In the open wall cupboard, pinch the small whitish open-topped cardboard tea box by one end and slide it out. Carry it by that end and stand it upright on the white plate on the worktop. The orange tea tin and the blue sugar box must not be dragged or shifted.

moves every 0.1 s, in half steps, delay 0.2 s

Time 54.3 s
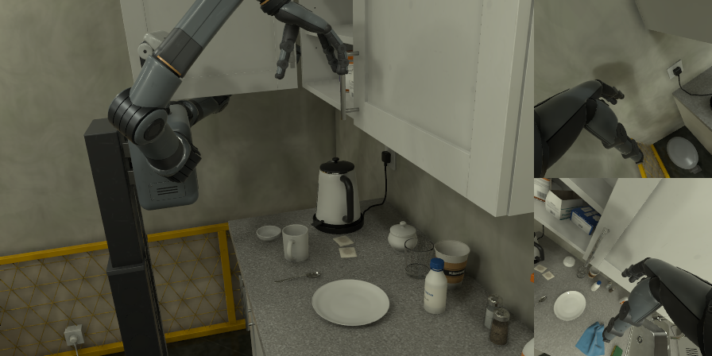C521 R517542490500600501598500520096t517487622i529606624m506607625r482607621e431557480 L530583720500600500402500482096t517513622i529394624m506393625r482393621e442598714

hold
R497500507498498500500
R490502516496494499500
R483504533493490495500
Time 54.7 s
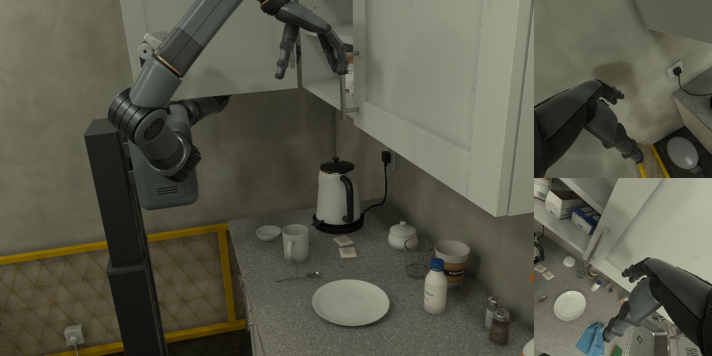C521 R517542490500600500598500520096t517487622i529606624m506607625r482607621e431557480 L530583720500600500402500481096t517513622i529394624m506393625r482393621e442598714

R474506553489484492500
R472506565486478488500
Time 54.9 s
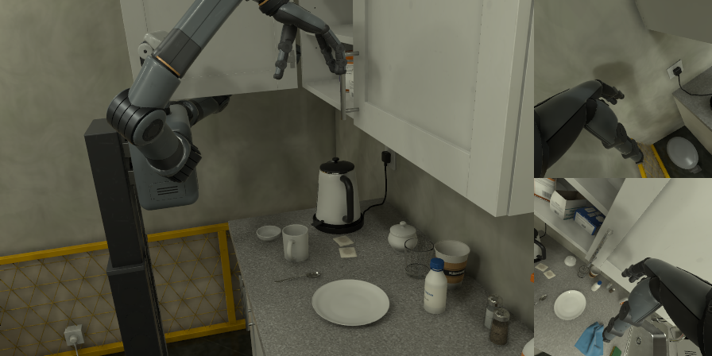C521 R516542493502600497597499524096t517487622i529606624m506607625r482607621e429557479 L530583719500600500402500481096t517513622i529394624m506393625r482393621e442598714

R475504571483474484500
R481506572483474484500
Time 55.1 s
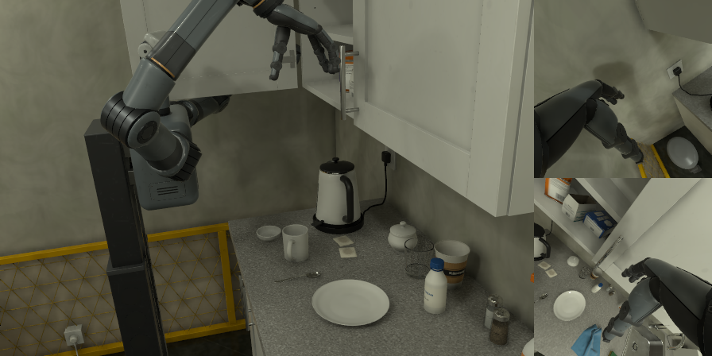C521 R513543500507599492595496532096t517487622i529606624m506607625r482607621e426559479 L530583720500600500402500481096t517513622i529394624m506393625r482393621e442598714

R487508571485476482500e498518488
R493508570485476482500
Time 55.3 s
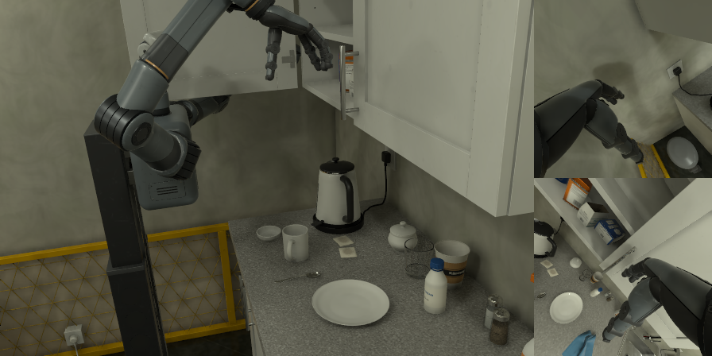C521 R511544508514598486591493542096t517487622i529606623m506607625r482607621e424560479 L530583720500600500402500481096t517513622i529394624m506393625r482393621e442598714

R497508571483476482500
R500510577483476481500
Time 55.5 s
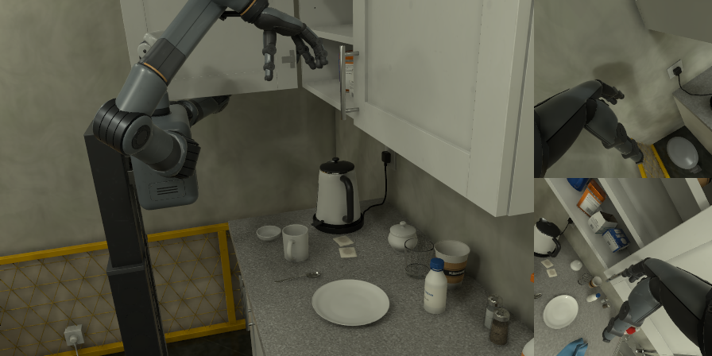C521 R510544516523596482586489550096t517487622i529606623m506607625r482607621e424562477 L530583720500600500402500481096t517513622i529394624m506393625r482393621e442598714

R504512585483478481500
R508516590481478481500
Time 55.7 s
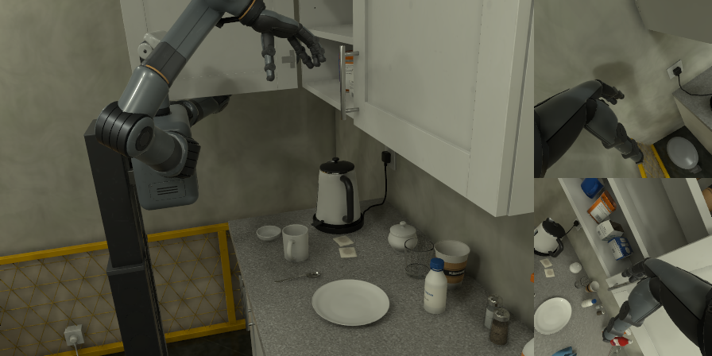C521 R510545524531592477580487559096t517487622i529606623m506607625r482607621e425562477 L530583719500600500402500481096t517513622i529394624m506393625r482393621e442598714

R515520595481478481500e543492501
R524522595483478482500e529478514
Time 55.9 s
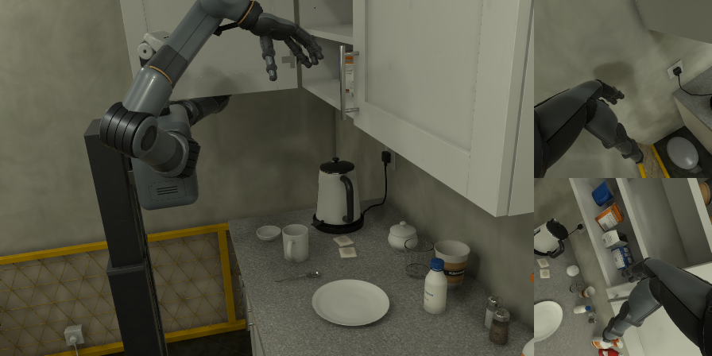C521 R511547534540588473574486566096t517487622i529606623m506607625r482607621e429562476 L530583720500600500402500481096t517513622i529394624m506393625r482393621e442598714

R525526595483478482500e501460528
R527526591483474482500e487456534
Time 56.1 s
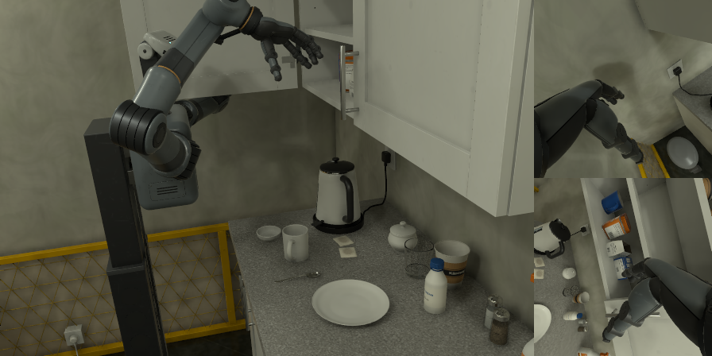C521 R514549544548583471567486573096t517487622i529606623m506607625r482607621e433560478 L530583720500600500402500481096t517513622i529394624m506393625r482393621e442598714

R528524585485472482500
R530524572487472484500
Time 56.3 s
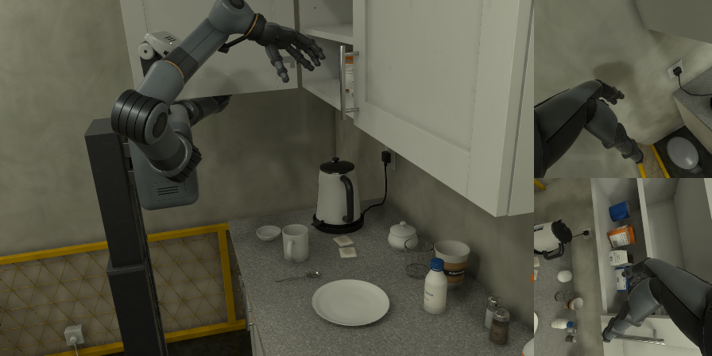C521 R517552555556577470559488580096t517487622i529606623m506607625r482607621e431554482 L530583720500600500402500481096t517513622i529394624m506393625r482393621e442598714

R534522559489472484500
R534520547491470483500
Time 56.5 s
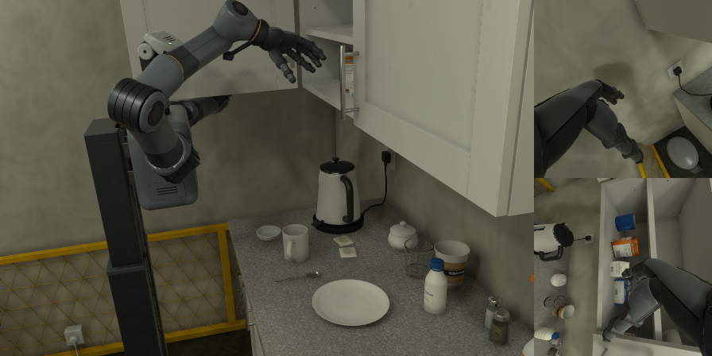C521 R519554561562573471552489585096t517487622i529606623m506607625r482607621e431552484 L530583720501600500402500481096t517513622i529394624m506393625r482393621e442598714

R533518539491468483500
R530516534493468483500
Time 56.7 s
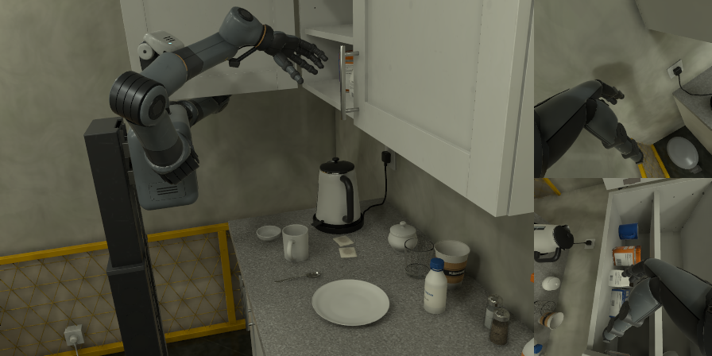C521 R524557569571566477539490591096t517487622i529606623m506607625r482607621e432549486 L530583720500600500402500481096t517513622i529394624m506393625r482393621e442598714

R529514530494470485500
R528512526493470485500
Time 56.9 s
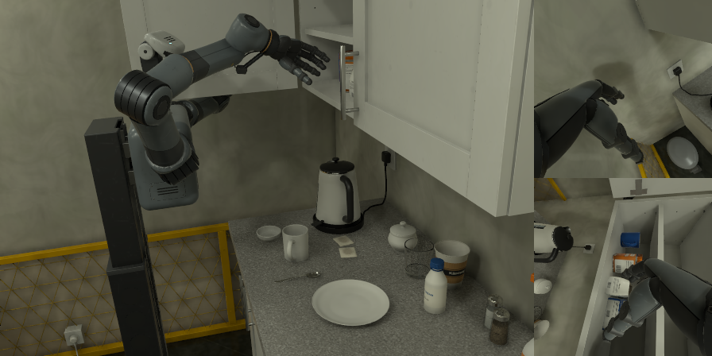C521 R528558573578561484527491596096t517487622i529606623m506607625r482607621e435550486 L530583720500600500402500481096t517513622i529394624m506393625r482393621e442598714

R528510522493470485500
R529512518493470485500
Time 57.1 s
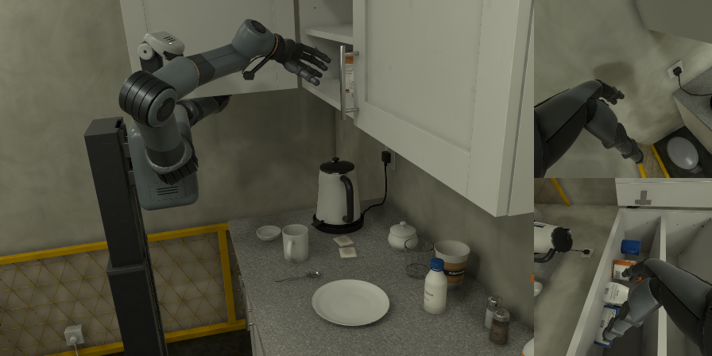C521 R531560577582556491516492598096t517487622i529606623m506607625r482607621e437550486 L530583720500600500402500481096t517513622i529394624m506393625r482393621e442598714

R529512516494470485500
R526510512494470485500
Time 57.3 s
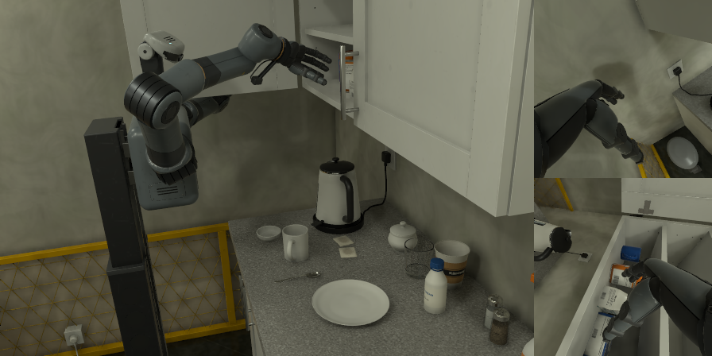C521 R534561579586551500504494600096t517487622i529606623m506607625r482607621e440551485 L530583720500600500402500481096t517513622i529394624m506393625r482393621e442598714

R522506511494472487500
R518504509496480488500
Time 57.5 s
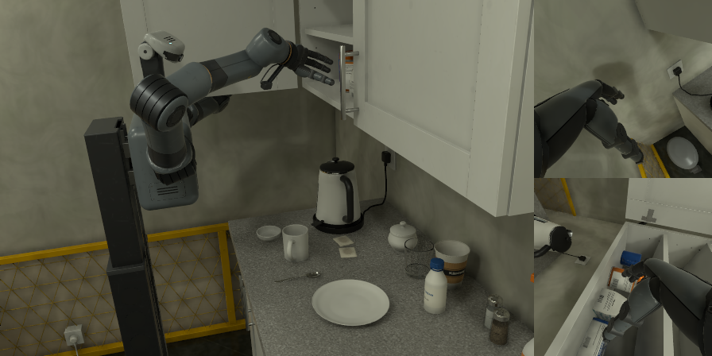C521 R537562581588546508492497600096t517487622i529606623m506607625r482607621e443553484 L530583720500600500402500481096t517513622i529394624m506393625r482393621e442598714

R511504506499488492500
R505502503497492496500
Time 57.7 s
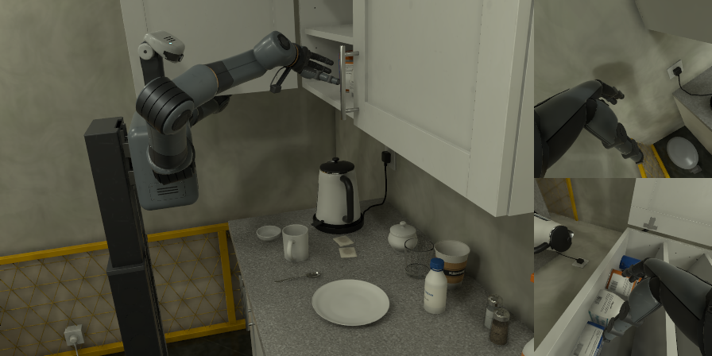C521 R539562582589542515484499599096t517487622i529606623m506607625r482607621e445554484 L530583720500600500402500481096t517513622i529394624m506393625r482393621e442598714

hold
hold
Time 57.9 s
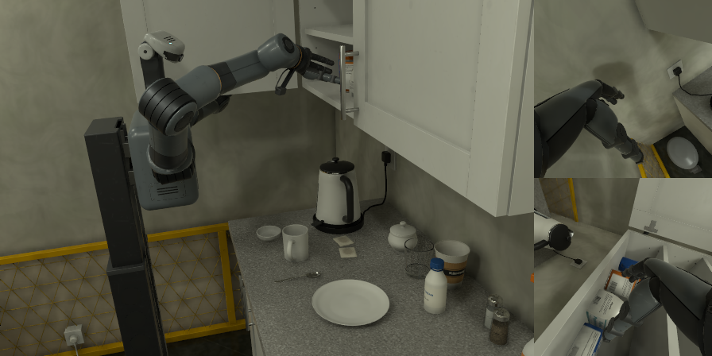C521 R540562583590541518481500598096t517487622i529606623m506607625r482607621e446554484 L530583720500600500402500481096t517513622i529394624m506393625r482393621e442598714

hold
R508506501t500503501i500497501m500497500r500497500
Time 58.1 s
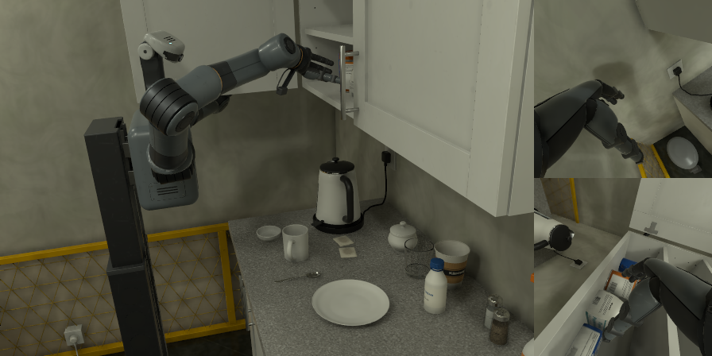C521 R540562583590541518480500598096t517487622i529606623m506607625r482607621e446554484 L530583720500600500402500481096t517513622i529394624m506393625r482393621e442598714

R517514503t500508502i499492501m500491500r501491500
R524520508t500511501i499489501m500488500r501488500
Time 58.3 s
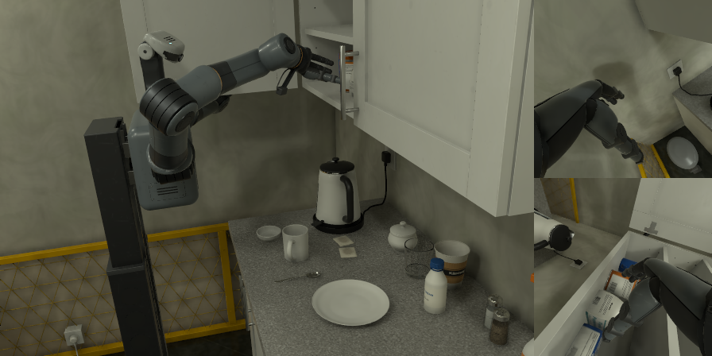C521 R541563583590541518481500598096t517488622i529605624m506606625r482606621e446554484 L530583720500600500402500481096t517513622i529394624m506393625r482393621e442598714

R530524509t500508501i499494500m500490500r501490500
R532520507t500504500i500496500m500495500r500495500
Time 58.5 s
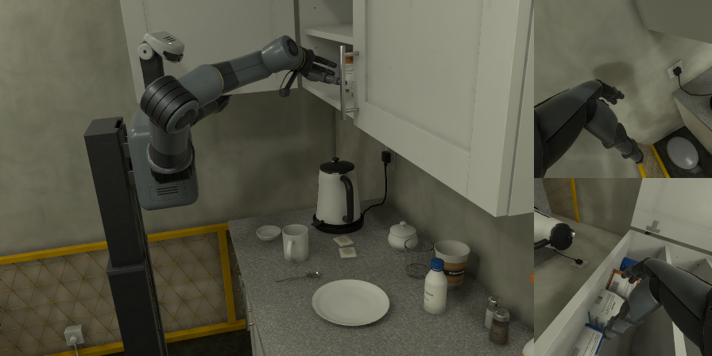C521 R543565583590541518481500598087t517495624i528598625m506599625r483598621e447552486 L530583720500600500402500481096t517513622i529394624m506393625r482393621e442598714

R532512507m500499500r500498500
R530506507t500507501i500495501m500499500
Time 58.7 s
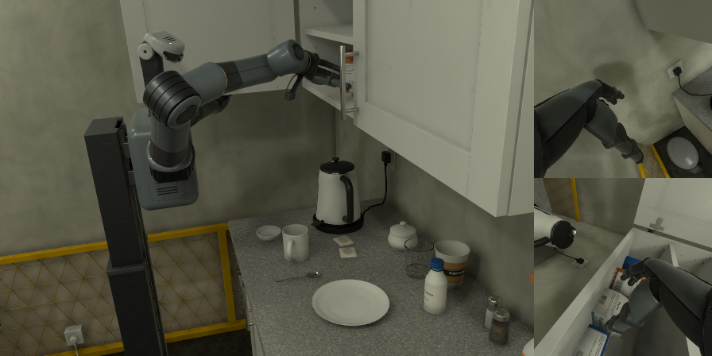C521 R547567584590541517481500598081t517498624i528595625m506594625r483594621e448550488 L530583720500600500402500481096t517513622i529394624m506393625r482393621e442598714

R529502505t500501500i500499500
R529500505t500506500i500497500m500498500
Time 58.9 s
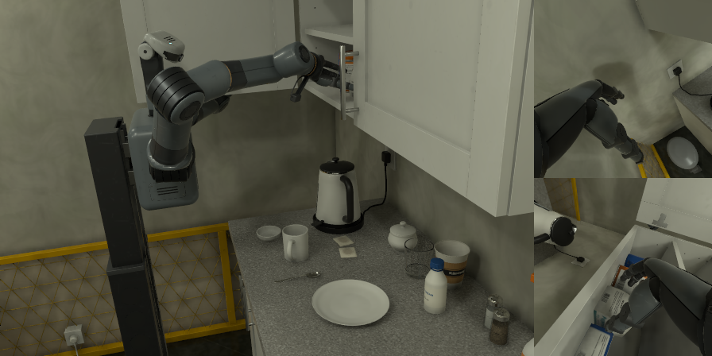C521 R550568585590541517481500598078t517499624i528593625m506594625r483593621e450549491 L530583720500600500402500481096t517513622i529394624m506393625r482393621e442598714

R527500506t500499499i500501499m500499500
R525500504t500503500i500498500m500498500
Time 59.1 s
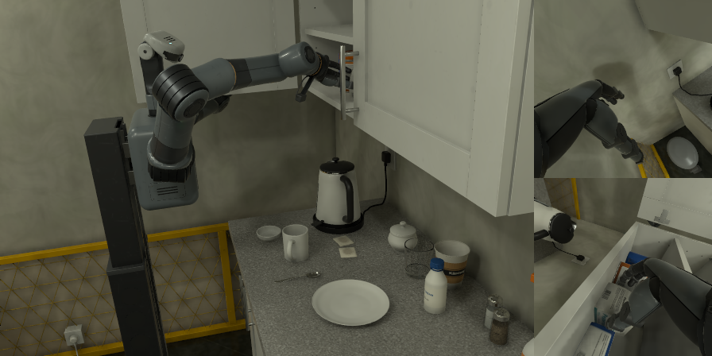C521 R554568586590541517481500598075t517502624i528592625m506593625r483593621e453548493 L530583720500600500402500481096t517513622i529394624m506393625r482393621e442598714

R519500503t500497500i500501500m500501500
R511500502i500501500m500501500
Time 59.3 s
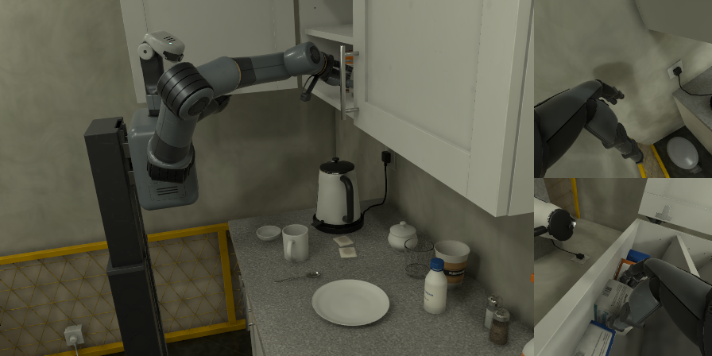C521 R557568586590541517481500598073t517503624i528592625m506593625r483593621e455548494 L530583720500600500402500481096t517513622i529394624m506393625r482393621e442598714

Rm500501500
hold
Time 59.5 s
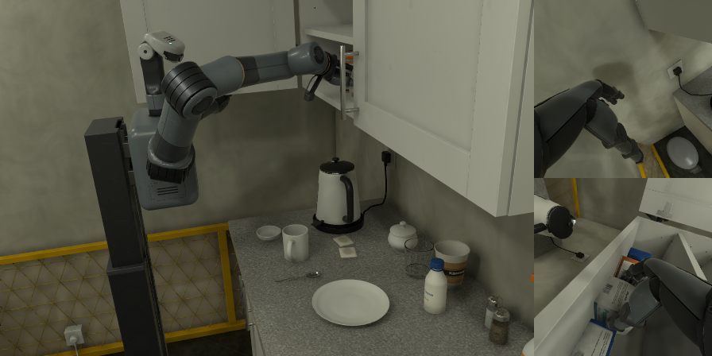C521 R558568587590541517481500598075t517501624i528592625m506593625r483593621e456548495 L530583720500600500402500481096t517513622i529394624m506393625r482393621e442598714

Rt500502500i500497500m500497500r500497500
Rt500507500i499492500m500492500r501492500
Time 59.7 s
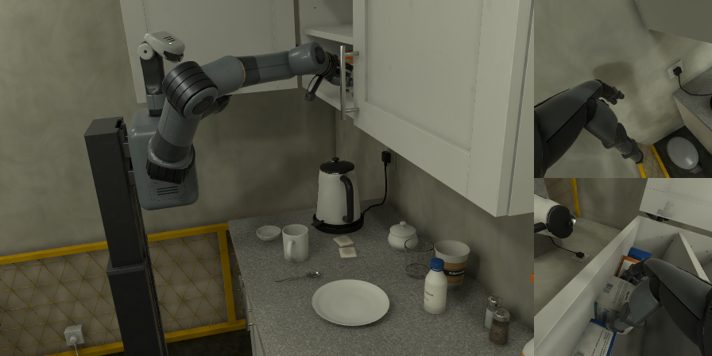C521 R558568587590541517481500598076t517500624i528593625m506593625r483593621e456548495 L530583720500600500402500481096t517513622i529394624m506393625r482393621e442598714

Rt500511500i499488500m500488500r501488500
Rt500510500i499489500m500488500r501488500
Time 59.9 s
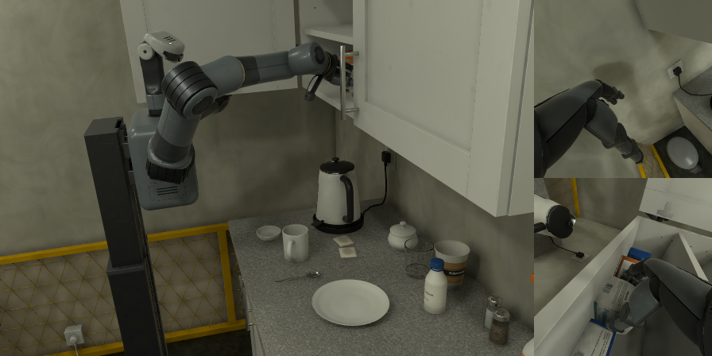C521 R558568587590541517481500598071t517503624i527589625m506590625r484590621e456548495 L530583720500600500402500481096t517513622i529394624m506393625r482393621e442598714

Rt500501500i500501500m500502500r500497500
Rt500507500i500499500m500502500
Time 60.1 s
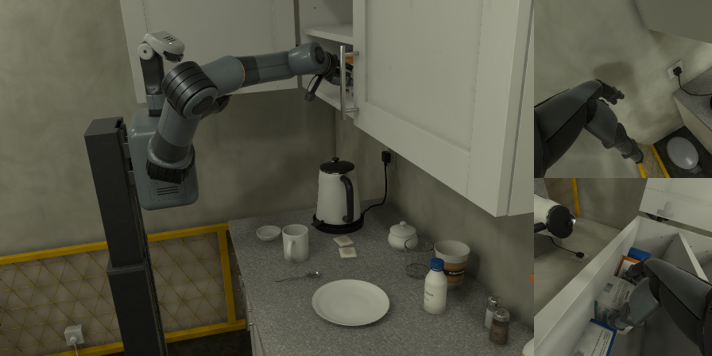C521 R558568587590541517481500598062t517506624i527584625m506584625r484582621e456548495 L530583720500600500402500481096t517513622i529394624m506393625r482393621e442598714

Rt501514500i500496500m500501499
Rt501514500i500493500m500498500r500498500
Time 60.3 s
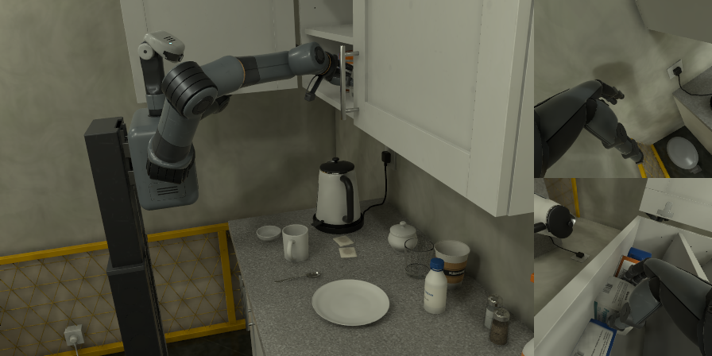C521 R558568587590541517481500598064t517506624i527585625m506586625r484582621e456548495 L530583720500600500402500481096t517513622i529394624m506393625r482393621e442598714

Rt501515499i499489499m500494499
hold
Rt500515499m500494499r500497500
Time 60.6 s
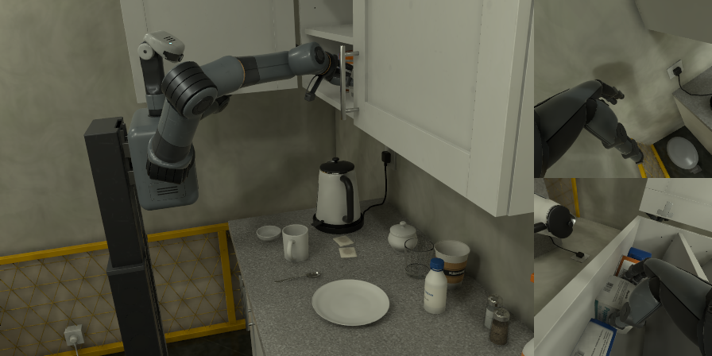C521 R558568587590541517481500598061t517508624i527585625m506585624r484583621e456548495 L530583720500600500402500481096t517513622i529394624m506393625r482393621e442598714

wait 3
R489500498
R477498496
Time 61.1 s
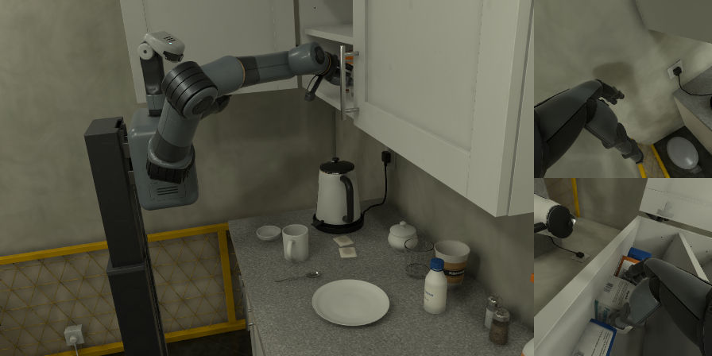C521 R558568587590541517481500598060t517508624i527584624m506584624r484582621e456548495 L530583720500600500402500481096t517513622i529394624m506393625r482393621e442598714

R462498492e473500482
R449496488e464504475
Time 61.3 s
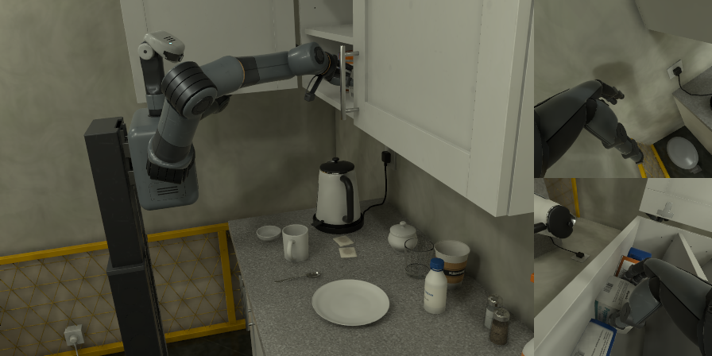C521 R557568586590541518481500598060t517508624i527584624m506584624r484582621e454548493 L530583720500600500402500481096t517513622i529394624m506393625r482393621e442598714

R441496487
R441496487
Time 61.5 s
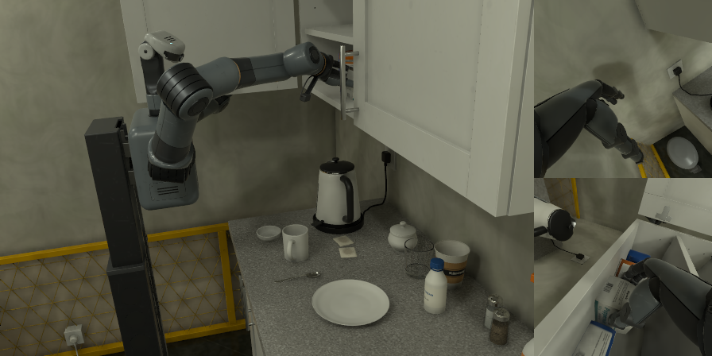C521 R552568586590541518481500598060t517508624i527584624m506584624r484582621e450549491 L530583720500600500402500481096t517513622i529394624m506393625r482393621e442598714

R444492489
R445490489
